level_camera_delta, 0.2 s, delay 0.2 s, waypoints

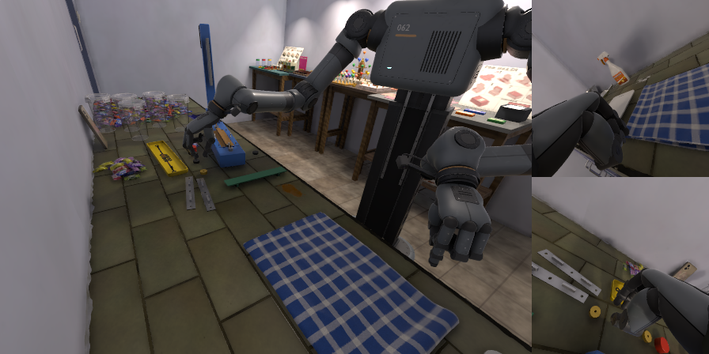R -197 333 713, -2 100 -2, -95 -3 -30, 13, tips 17 33 123, 25 62 124, 6 63 124, -13 40 66. L 318 323 293, -10 94 -32, 31 34 89, 0, tips 24 -44 81, 24 -47 124, 6 -44 75, -13 -41 67. Base. Camera 395, 2 50 87, 100 -4 0

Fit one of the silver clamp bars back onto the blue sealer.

R488512442500502503499t500501500i500500500m500499500r500500500 L500500500t500500500i500501500m500500501r500500500 B500500500
